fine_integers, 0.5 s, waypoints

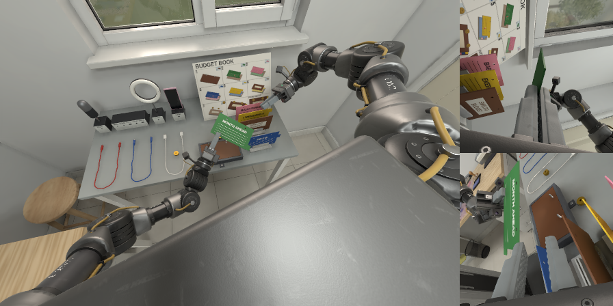R 525 -418 218, 1 89 -46, 79 -28 -54, 22. L 497 -173 180, 60 -76 25, -40 -1 91, 1. Base. Camera 110 -31 729, 45 -23 -86, -46 -89 0
52459,-41785,21787,-18810,-9246,-5705,2180,49658,-17257,17957,13441,2282,8467,129,0,0,0

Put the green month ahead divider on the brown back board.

60553,-44913,18345,-21471,-16126,-5418,2180,48643,-11745,10435,14909,10186,9151,0,-2,0,-1
